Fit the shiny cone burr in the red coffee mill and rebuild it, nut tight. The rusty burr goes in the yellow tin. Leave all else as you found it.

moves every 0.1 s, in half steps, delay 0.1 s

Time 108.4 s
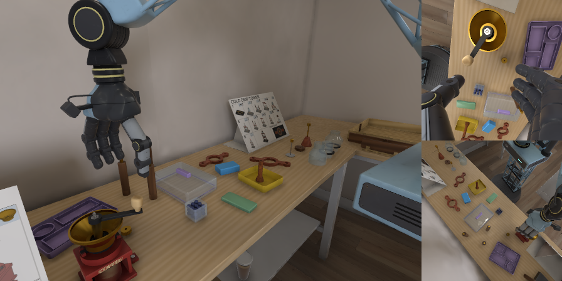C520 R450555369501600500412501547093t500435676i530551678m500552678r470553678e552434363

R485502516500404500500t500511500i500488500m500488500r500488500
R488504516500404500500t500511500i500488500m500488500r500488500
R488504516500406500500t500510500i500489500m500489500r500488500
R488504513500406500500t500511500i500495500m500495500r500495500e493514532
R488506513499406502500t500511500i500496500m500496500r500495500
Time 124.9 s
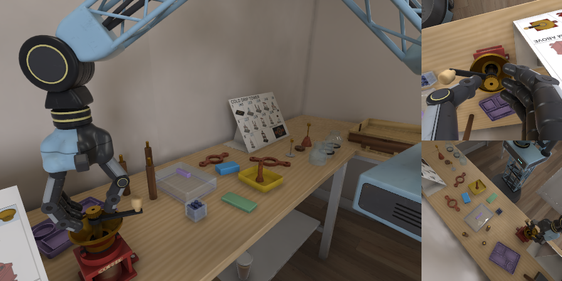C520 R440571346500600500412500452038t500468676i530529678m500530678r470529678e541446361

R500500500500400500500
R502500501500400500500
R500500500500400500500
R500500500498400499500
R500500500498402499500
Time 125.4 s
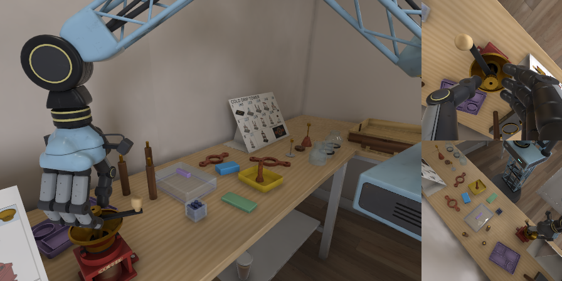C520 R440571346499600500483500401038t500468676i530529678m500530678r470529678e540448370

R502500501500404500500
R501500498500404500500
R501500498500404500500
R500500503500404500500
R502500501500404500500
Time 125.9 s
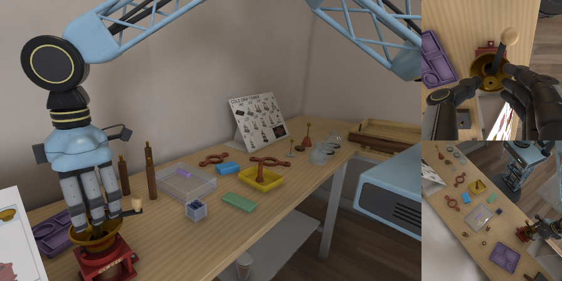C520 R440571346500600500571499430038t500468676i530529678m500529678r470529678e539452380

R500500500500404500500
R500500500500404500500
R500500500500404500500
R500500500500424500500
R499500502499460502500
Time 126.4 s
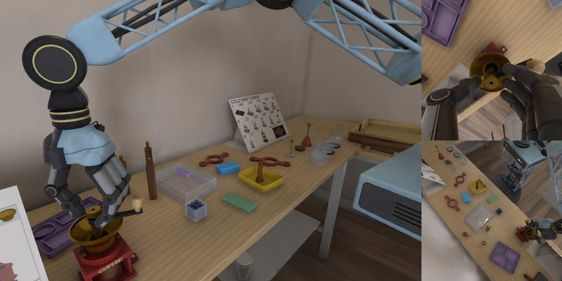C520 R440571346501600500600499508038t500468676i530529678m500529678r470529678e538457389

hold
hold
R501500498
hold
hold
R503498500
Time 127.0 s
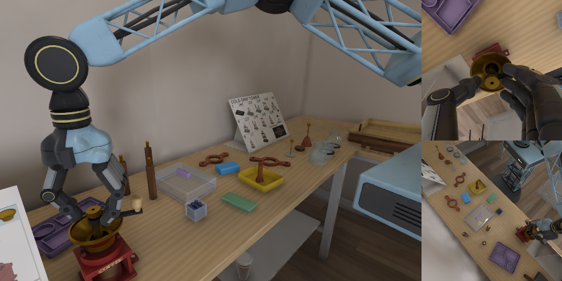C520 R440571346500600500597500526038t500468676i530529678m500529678r470529678e538458391

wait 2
R500500500
hold
Rt500502500i500499500m500498500r500499500
R499500502t500506500i500495500m500495500r500496500
R498500503t500509500i500492500m500491500r500492500
Rt500505500i500490500m500495500r500490500
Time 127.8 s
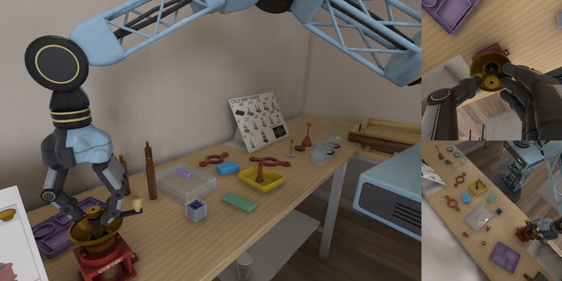C520 R440571346500600500597500525035t500470676i530528678m500528678r470528678e538458391

R499498502t500506500i500495500m500495500r500496500
R497498500t500505500i500496500m500500499r500496501
Rt500503499i500500499m500497499r500501500
Rt500507497i500497499m500494498r500498499
Rt500510495i500495498m500490497r500495498
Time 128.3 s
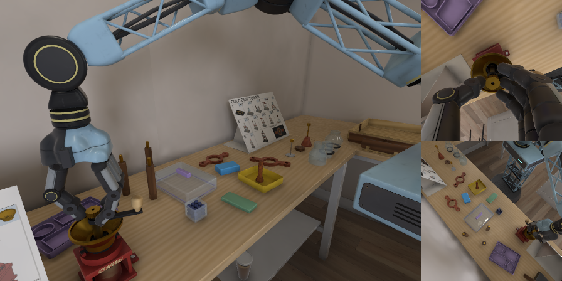C520 R440571346500600500597500525025t500477676i530519678m500525679r470521678e537458391

Rt500511495m500490497
R500498500t500511496i500495499m500489497r500495499
R500498500m500488497
hold
hold
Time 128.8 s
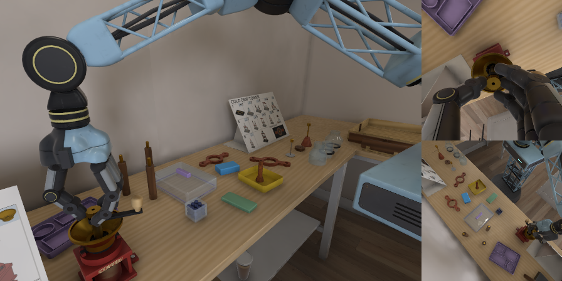C520 R439571346500600500597500525022t500479675i530514676m500525678r470515676e537459391

R499496502500500500500m500487497r500499500
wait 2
Rt500510497i500499500m500485496
hold
R502498501500520500500
R500498503500558500500
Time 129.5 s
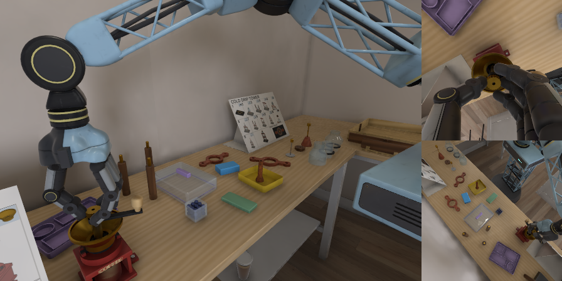C520 R439571346501600500597499525022t500480675i530512676m500525679r470514676e537459391

R500498503500586500500t500509497m500488497
R500498503500596500500t500508497i500501500
R500498503500598500500t500506498i500502501m500489497r500501501
R502498501500598500500
R503498502502596501500t500505499m500489497
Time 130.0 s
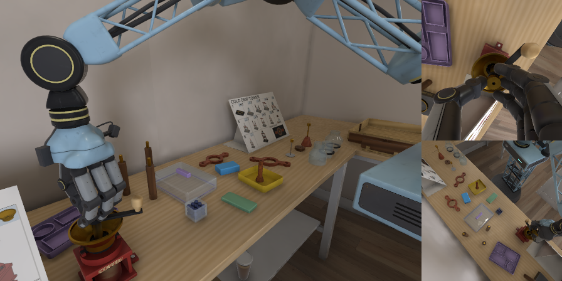C520 R439571347501600499587499450022t500480676i530513676m500525679r470514677e538455385

R503498502502596501500t500504498m500490497r500501500
R502498501500598500500t500504499i500501500r500501500
R502498501500598500500i500502500r500502500e507482458
R502498501500596500500
R503498500500596500500i500501500r500501500
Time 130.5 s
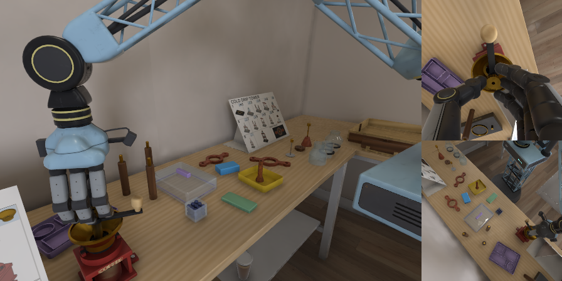C520 R440571347500600499519499402023t500479676i530515677m500525679r470516677e540450375

R502498501500598500500m500490497
R503498500500598500500t500506498i500499500m500489497r500499500
R501498498500596500500
R501498498500596500500
R501498498500596500500m500491497
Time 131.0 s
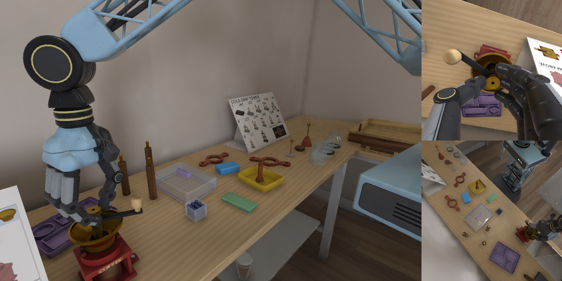C520 R441571347500600499444499417022t500478676i530515677m500524679r470516677e541447366

R501498498500598500500t500506498
R501498498500598500500t500506498i500501500r500501500
R500498497500596500500
R500498497500596500500
R500498497500596500500m500491497
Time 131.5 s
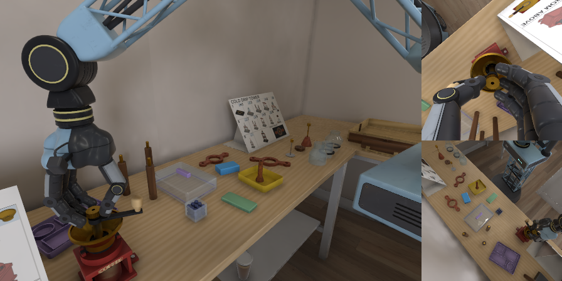C520 R441571347499600500400499497023t500478676i530515677m500523679r470517677e542445356

R500498497500598500500t500508497i500499500r500499500e502502451
R498498499500598500500m500490497
R497498498500596500500t500509497
R497498498500596500500
R497498498500596500500t500508497
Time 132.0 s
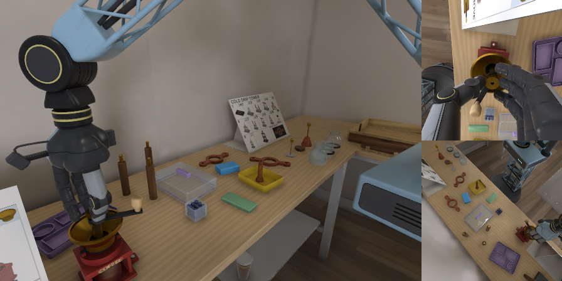C520 R441571347500600500433500574022t500478676i530514677m500523679r470516677e542446345

R497498498500596500500
R497498498500598500500t500507498m500491497
R496498499500598500500
R497498500500596500500
R497498500500596500500t500506498
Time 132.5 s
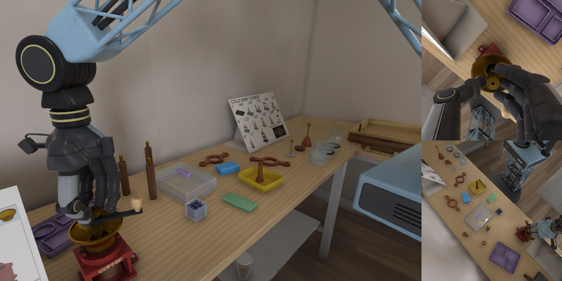C520 R440571346500600500513500599023t500478676i530514677m500524679r470516677e542448336

R497498500500596500500t500505498i500501500m500491497r500501500
R497498500500596500500e498518456
R496498502500598500500
R499498502501598498500m500489497
R499498502500596500500t500505498i500499500m500488496r500499500
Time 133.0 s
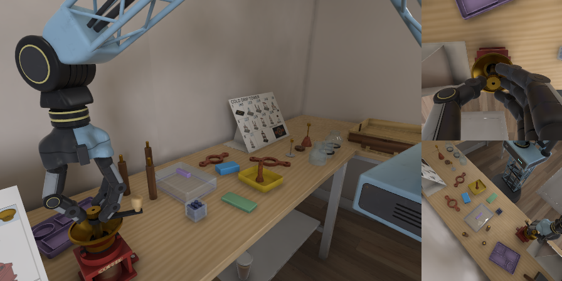C520 R440571347500600500584500555023t500479676i530515677m500525679r470517677e542452326

R499498502500596500500t500506498m500487496
R499498502500588500500
R499498502500556500500
Rm500489497
R500498500t500505498
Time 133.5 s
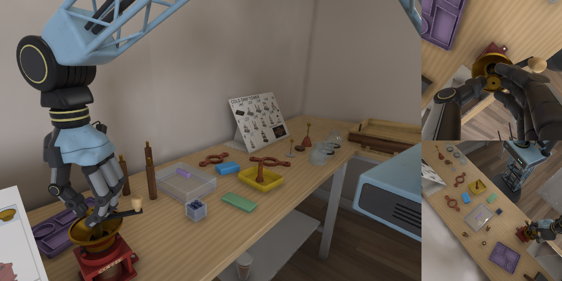C520 R440571347500600499600500490023t500479676i530514677m500525679r470516677e541456319

Rt500504499
Rt500503499m500492498
Rt500501500m500498500
Rt500500499m500501500
Rt500499500i500501500r500501500
Rt500499500i500502500m500500499r500502500
Rt500498500m500500499
Rt500496500i500504500m500503499r500504500
Rt500493500i500510501m500506499r500509501
Rt500491500i500512501m500506499r500511501
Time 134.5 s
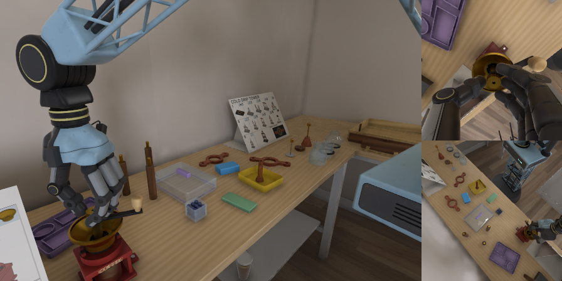C520 R439571347500600500600500491029t500476676i530517677m500529679r470518677e541456319

Rt500493500i500510501m500503500
Rm500499500
Ri500503500m500497500
Rm500496499r500501500
R502500501500498500500
R503500500500496500500
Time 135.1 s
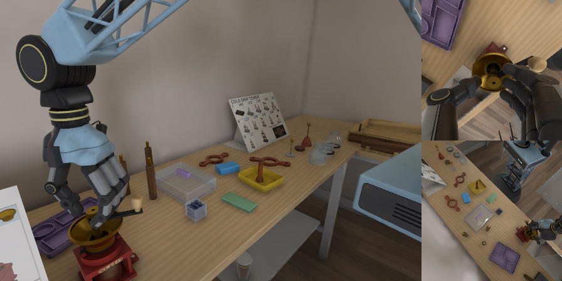C520 R439571347500600500600500491038t500469676i530529678m500530678r470529678e541456319

R504500501500494500500
R503500500500484500500
R502500501500452500500
R500498500500420500500
R500498503500404500500
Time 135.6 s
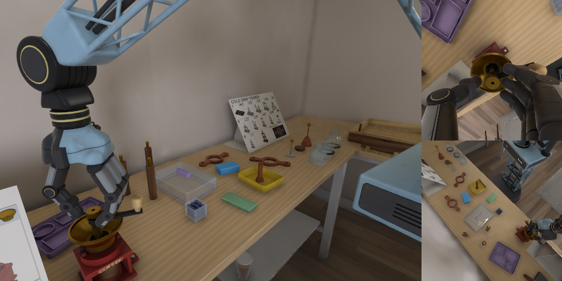C520 R440571347501600500600500507038t500468676i530529678m500529678r470529678e542454320

R502498501500400500500
R502500501500400500500e500486530
R500498500500402500500
R501498498500402500500
R500500500500402500500
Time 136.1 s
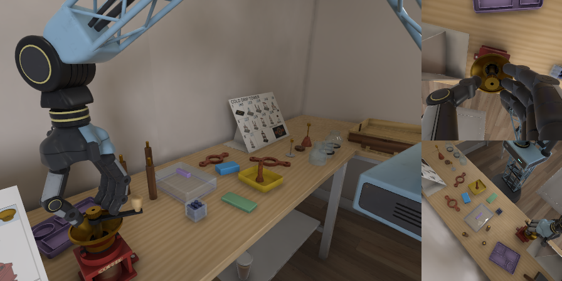C520 R440571347501600500559499581038t500468676i530529678m500529678r470529678e542451329

R502500501499400502500
R500498500499400502500
R502498501500402500500
R502500501500402500500
R500500500500400500500
